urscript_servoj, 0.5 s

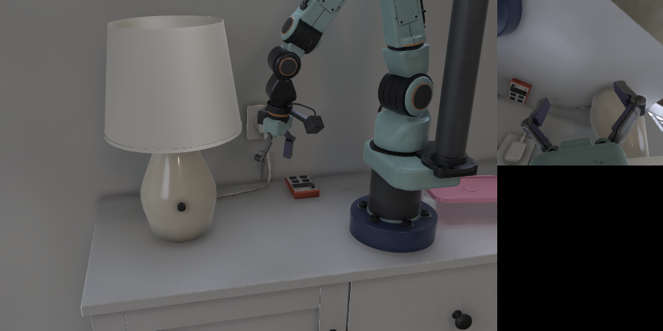R joints -19 8 -15 141 6 28 46, 245 -11 160, 6 -12 -99, 70 71 -4, 92. Camera 453 848 522, -17 -91 -38, -98 19 -2
servoj([-0.3268, 0.1366, -0.2630, 2.4630, 0.0983, 0.4942, 0.7960])
rq_move(0)

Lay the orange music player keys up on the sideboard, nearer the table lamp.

servoj([-0.0143, 0.3507, -0.4738, 2.5471, 0.0081, 0.1589, 0.7481])
